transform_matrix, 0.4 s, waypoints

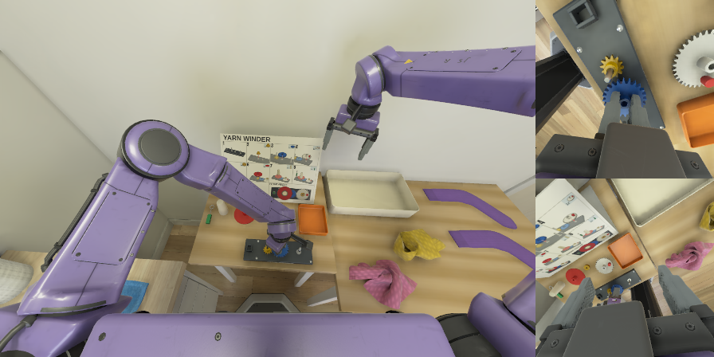R 521 -225 363, 0 0 -100, -42 -91 0, 94. L 329 -46 62, -3 -4 -100, 78 -63 0, 16. Base. Head 0 52. Camera 126 0 728, 62 0 -79, 0 -100 0
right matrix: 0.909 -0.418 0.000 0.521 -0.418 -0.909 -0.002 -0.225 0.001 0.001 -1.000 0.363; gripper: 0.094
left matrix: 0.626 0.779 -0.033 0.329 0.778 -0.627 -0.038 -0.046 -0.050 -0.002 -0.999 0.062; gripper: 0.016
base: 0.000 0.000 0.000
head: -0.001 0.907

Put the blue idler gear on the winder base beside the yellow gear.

right matrix: 0.912 -0.411 0.001 0.521 -0.411 -0.912 0.000 -0.224 0.000 0.000 -1.000 0.363
left matrix: 0.623 0.782 -0.033 0.329 0.781 -0.623 -0.038 -0.046 -0.050 -0.002 -0.999 0.052; gripper: 0.000
base: 0.000 0.000 -0.001
